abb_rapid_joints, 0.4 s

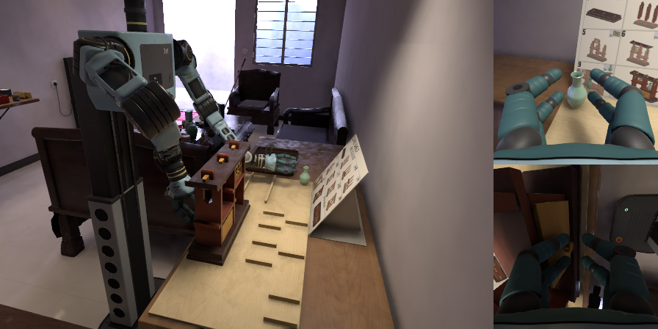R joints 77 34 -141 128 -161 68 126, 283 -148 96, 34 -1 -94, -94 1 -34, 14, tips 19 -15 131, 19 15 131, -19 15 131, -19 -16 131. L joints 10 35 -48 66 96 48 48, 556 352 107, 96 25 -9, 25 -97 0, 36, tips 19 26 131, 19 -26 131, -19 -26 131, -19 26 131. Torso joints 914. Base. Camera 628 -921 628, -20 90 -39, 97 23 3
T_ROB_R: MoveAbsJ [76.6,33.7,-140.6,128.0,-161.2,68.3,125.5], vmax, fine, tool0;
T_ROB_R: g_MoveTo 14.4;
T_ROB_R: Set_thumb [18.6,-15.4,130.9];
T_ROB_R: Set_index [18.6,15.2,131.0];
T_ROB_R: Set_middle [-18.6,15.2,130.8];
T_ROB_R: Set_ring [-18.6,-15.5,131.3];
T_ROB_L: MoveAbsJ [9.7,34.6,-48.4,65.7,96.4,48.4,47.9], vmax, fine, tool0;
T_ROB_L: g_MoveTo 36.3;
T_ROB_L: Set_thumb [18.7,26.4,131.4];
T_ROB_L: Set_index [18.6,-26.2,131.0];
T_ROB_L: Set_middle [-18.6,-25.8,131.3];
T_ROB_L: Set_ring [-18.6,25.9,131.1];
Set_torso [914.0];
Set_base [0.0,0.0,0.0];

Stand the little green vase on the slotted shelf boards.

T_ROB_R: MoveAbsJ [74.4,34.1,-140.7,130.9,-163.7,72.2,126.9], vmax, fine, tool0;
T_ROB_R: g_MoveTo 14.5;
T_ROB_R: Set_thumb [18.7,-16.3,131.0];
T_ROB_R: Set_index [18.6,15.1,131.1];
T_ROB_R: Set_ring [-18.6,-16.3,131.5];
T_ROB_L: MoveAbsJ [16.5,29.9,-50.4,53.9,92.7,45.9,53.9], vmax, fine, tool0;
T_ROB_L: g_MoveTo 36.4;
T_ROB_L: Set_thumb [18.7,25.6,131.8];
T_ROB_L: Set_index [18.6,-26.5,131.3];
T_ROB_L: Set_middle [-18.6,-25.9,131.5];
T_ROB_L: Set_ring [-18.6,26.1,131.1];
Set_torso [915.2];
Set_base [-0.1,0.0,0.0];
